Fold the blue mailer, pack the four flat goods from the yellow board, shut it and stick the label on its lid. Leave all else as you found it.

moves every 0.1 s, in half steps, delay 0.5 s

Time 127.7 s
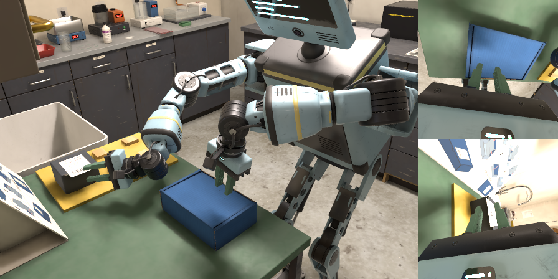C529 R403656486402515511486402516028e479616547 L506646446486598516436479574027e590583428

R500504502
hold
hold
hold
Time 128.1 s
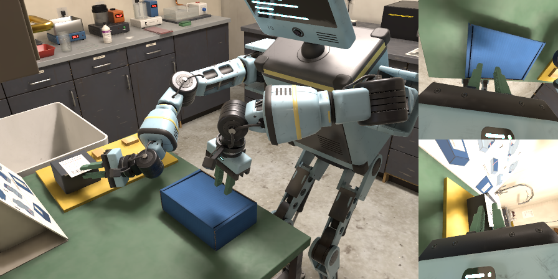C529 R399658491402515510487402516010e477617551 L506646446486598515436479574027e590583428

R500490502
R502474500
R505454495
R513450490500500500500e500464502
R532454485500492500500e495456511
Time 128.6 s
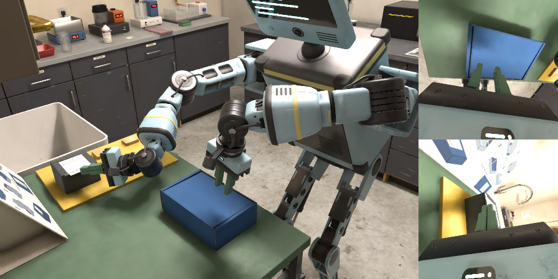C529 R398657492402514510488402516000e477617552 L506646446486598515436479574027e590583428

R554462482500482500500
R571478490500472500500
R583496501500464500500
R594502505500456498500e476484586
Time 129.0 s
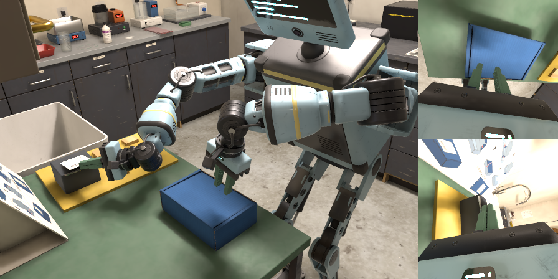C529 R400649491402515510487402516000e476611553 L506646446486598515436479574027e590583428

R608500505500448500500e478490592
R618500506500444500500e484490591
R624502505500442500500e488508590
R624502505500440500500e492514590 Le498496502
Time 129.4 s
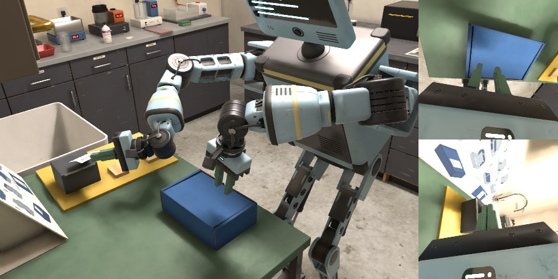C529 R412644489401515494485402514000e474604559 L506646446486598515436479574027e590583428

R624502505500440500500e498518585
R623500501500442500500e501522577
R619504496500444500500
R613504482500446500500
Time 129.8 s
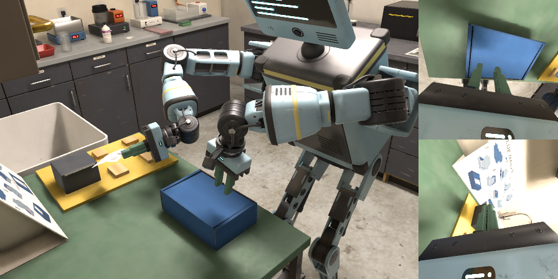C529 R436643490411515457480402507000e470600578 L506646446486598515436479574027e590583428

R603506459500450500500
R593508441500456500500e495504466
R587512431500458500500e495500448
R585512430500458500500e496502444
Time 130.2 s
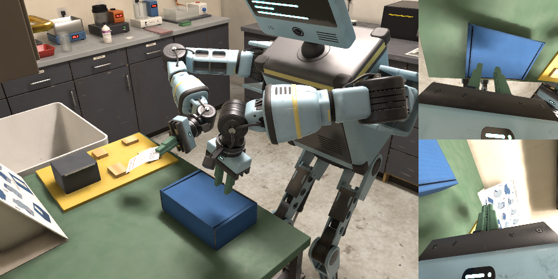C529 R462644491437515424479402498000e469604596 L506646446486598515436479574027e590582428

R585510432500458500500e500506439
R571508444500466500500e499508452
R538504468500480500500
R511502492
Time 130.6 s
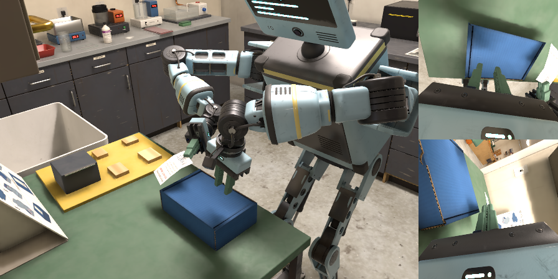C529 R484645482467515407481402491000e469606597 L506646446486598515436479574027e590583428

hold
hold
R505516495500496500500 L465510511486498500500
R509534495500492500500 L430520522472498502500e430490560
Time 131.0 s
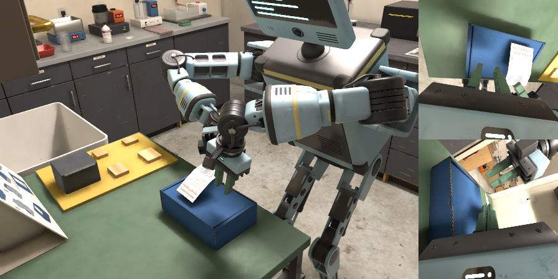C529 R500647469492515401485402487000e468607584 L506646446486598515436479574027e590583428

R506540501500494498500 L416526532466496501500
R507536505 L419528529466496503500
R509534507500498500500 L435544529476498503500
R509530505 L453554527486498502500
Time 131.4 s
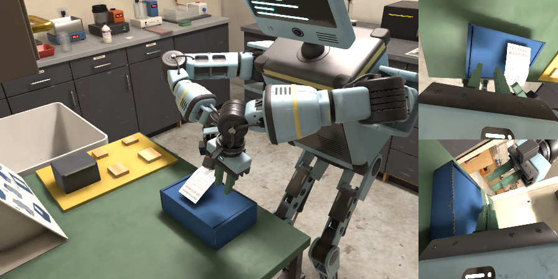C529 R501647468494514401485402487000e468608584 L506646446486598514436480574027e590583428

R505518503 L474546518
L491530507
L500520500e496504503
L502518500
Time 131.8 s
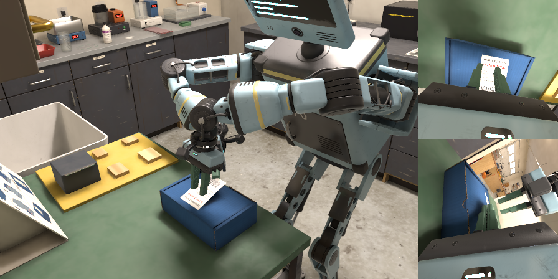C529 R503655469498514401485402486000e468614583 L488652452485598491434497575027e573583443

L500512500
L500512500
hold
hold
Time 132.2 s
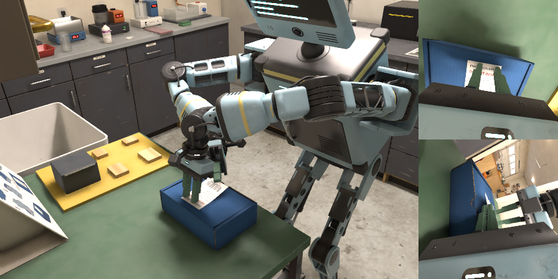C529 R504658469498514401485402486000e468618584 L484661455485598487434500575027e566589449

R500500500502500500512
R502498502502500500515
R516496514e500488498
R530498528
R539504537504502497500
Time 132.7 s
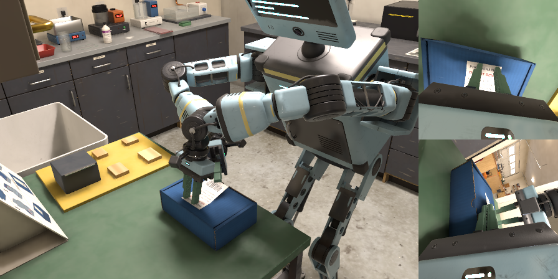C529 R504658469498514401485402486000e468618584 L484662455484598486434500575027e566589450

R540506539505506495495
R535514532507516495500
R523516519510526497500e505506451
R511522505514538500500e509510422
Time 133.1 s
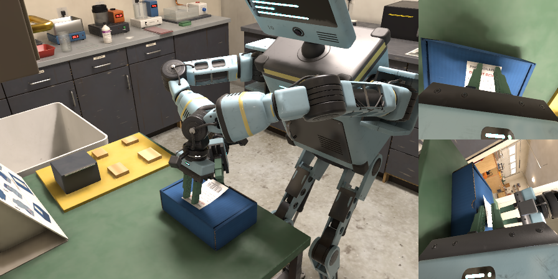C529 R506657471498515401485402486015e468616584 L484662455484598486434500575027e566589450

R499526494518546501496e521518400
R494528489519548503500
R488524486519546503495 L502512502
R479522481518540501500 L509510509502500498500
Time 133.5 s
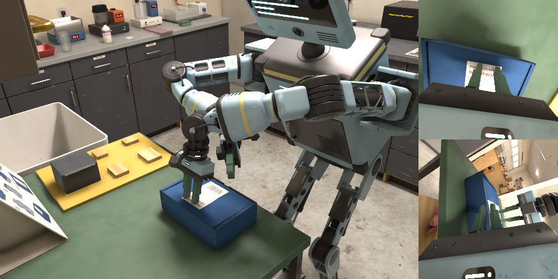C529 R514659479490520402480403483010e468618583 L484662455484598486434500575027e566589450

R475518477516534500500 L521510519505500493500
R484510484508520501500 L530512528509500491500
L535512532509500491500
R495502497 L537512533509500491500e509490493
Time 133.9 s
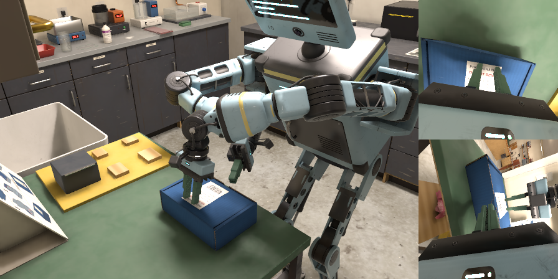C529 R514665478456533416474406477000e474623560 L484662455484598486434500575027e566589450

R495500497500500500500 L537512535511500488500
L537512535511500488500
L539512535511500488500
L541512537511500488500
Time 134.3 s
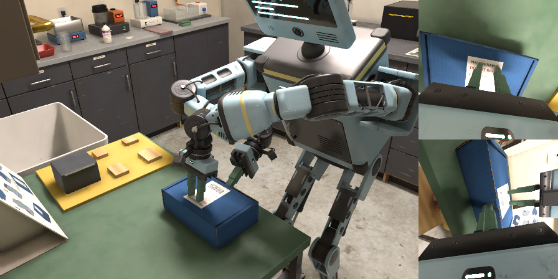C529 R511668475444538427471408474000e477625553 L488662458488599489434500575027e567588449

L537510533511500490500
L523510521507500493500
hold
hold
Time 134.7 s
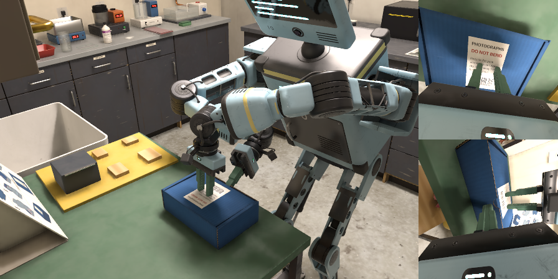C529 R511668475444539427471408474000e478626552 L496663466495600495434500575026e569585447

hold
L510510511e500496502
L516510516
L519510518
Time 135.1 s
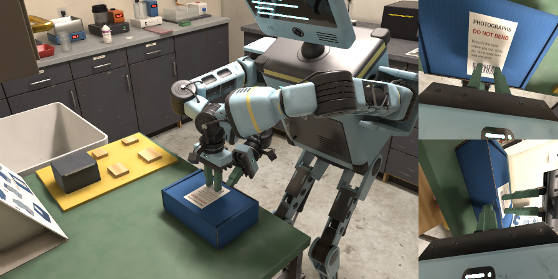C529 R511668475443539427471408474000e477626552 L500663470499600499434500575027e570585445

R497500496 L514508514
L512508511
hold
L505508505
hold
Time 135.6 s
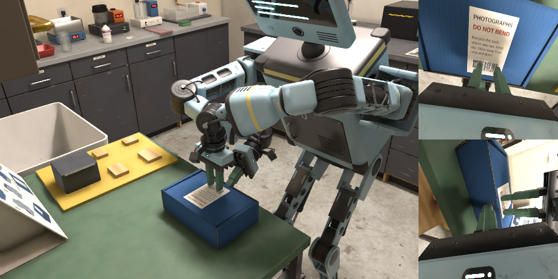C529 R511668475443539427471408474000e478625553 L502663471499600499434501575027e571583446

R498498502500500498510 L503504504
R501490520505498491509e488484518 L502482502
R498476543507498481521e478472543 L503456494504500499507
R480468561510500468500e465466586 L516442472507500505500
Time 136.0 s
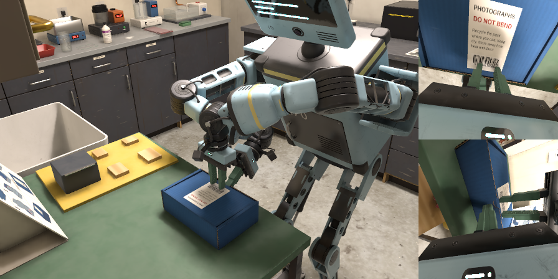C529 R511668475443539427471408474000e478625553 L503663472499600499434500575027e571583446

R457464567508504458520e461462625 L536446451509500507510
R442466563510506452500e466456648 L548452435511498509500
R436466561511506450513e483452652 L553454428514498510509
R431466558513508450500e496454646 L556458426514500512500
R429466556515508449512e510462630 L558458423514500512509
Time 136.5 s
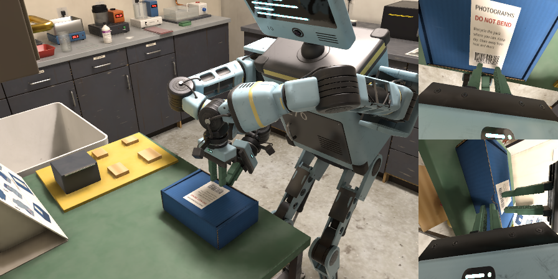C529 R510665479447545428465411471015e475622557 L504659472500600500434500575032e573581445

R427466555515508451500e519472604 L558456425514498512500
R430468550516506453500e518480584 L553458430514498510500
R460482530510504470500 L532476457
R487494510
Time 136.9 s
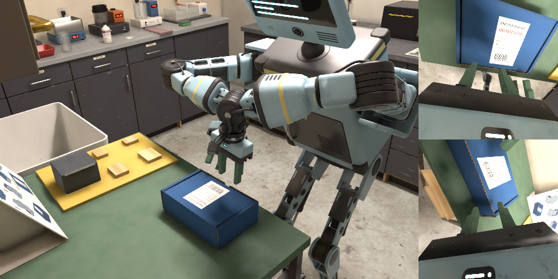C529 R499658493463565434437430466048e468613587 L513648459493599508434489574051e589576432

R498502502502500498500 L500500498500500500500
hold
hold
hold
